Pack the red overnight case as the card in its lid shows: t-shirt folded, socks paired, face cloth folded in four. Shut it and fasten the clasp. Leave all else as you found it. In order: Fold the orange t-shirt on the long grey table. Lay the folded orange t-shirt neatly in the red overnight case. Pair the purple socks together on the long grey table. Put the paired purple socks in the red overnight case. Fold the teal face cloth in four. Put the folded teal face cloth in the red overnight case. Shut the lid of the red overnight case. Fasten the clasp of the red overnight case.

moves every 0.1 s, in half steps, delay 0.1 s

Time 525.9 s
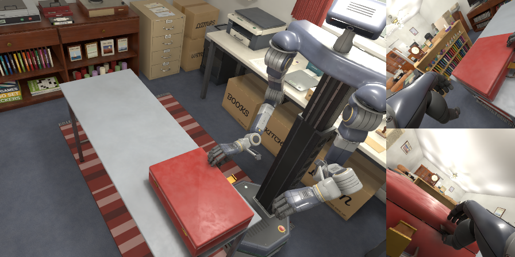C543 R558752461439570463440429463035t515521625i521571625m504572625r488572622l472574609e636706555 L608709381486599499598514513045t515483624i521423625m504423625r487423622l473421609e670714431

Rt500502499
hold
Rt500503499
Rt500502500i500501500m500501500r500501499l500501500
hold
Rt500500499i500502500m500502500r500503500l500502500
R502502502l500502500
R504502502t500497500i500504500m500504500r500504500l500504500
Rt500496500
R506500504t500494500i500504500m500504500r500504500l500504500
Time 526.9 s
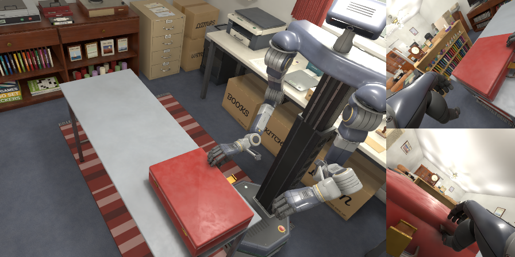C543 R558752461439570463440429463040t515520624i521575625m504575625r488575622l472577609e636706555 L608709381486599499598514513045t515483624i521423625m504423625r487423622l473421609e670714431

R510500507t500496500
R515502509t500497500i500503500m500503500r500503500l500503500
R521502514
R527502518t500499500r500502500l500502500
R529502518i500501500
